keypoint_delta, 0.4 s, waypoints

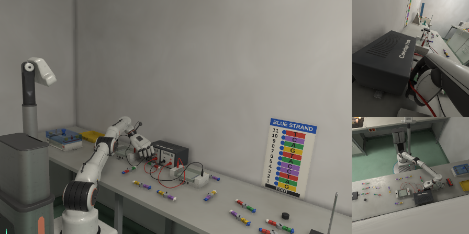R -140 688 1796, 26 94 21, 72 -5 -69, 0, tips 21 52 153, 26 79 156, 9 63 95, -14 60 84, -30 56 76. Base. Camera 720, 1 21 98, 100 -7 0

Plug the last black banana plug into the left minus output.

R498494497490501509510500490t503490502i498512501m500499508r500499507l500499509 B499500500
